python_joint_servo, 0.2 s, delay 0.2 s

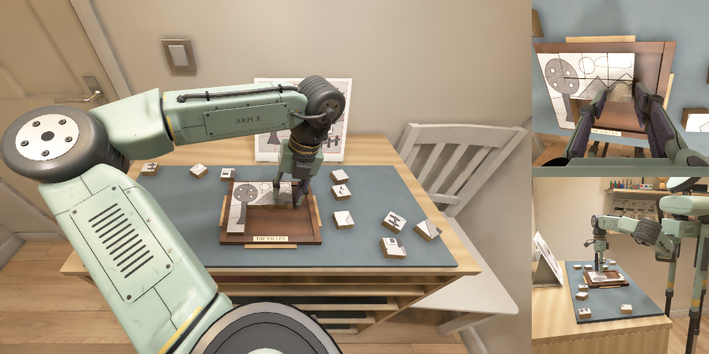R joints -53 112 76 124 -114 -97 107, 584 -55 64, 0 15 -99, 0 -99 -15, 46. Torso joints 596. Base. Head 0 45. Camera 238 0 468, 71 0 -70, 0 -100 0
arm.servo_j([-0.934, 1.963, 1.320, 2.164, -1.991, -1.690, 1.870])
arm.gripper.move(0.046)
torso.move(0.596)
base.move(0.000, 0.000, 0.000)
head.move(-0.001, 0.781)

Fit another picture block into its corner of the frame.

arm.servo_j([-0.777, 1.943, 1.319, 2.073, -1.997, -1.696, 1.727])
torso.move(0.595)
head.move(-0.002, 0.783)
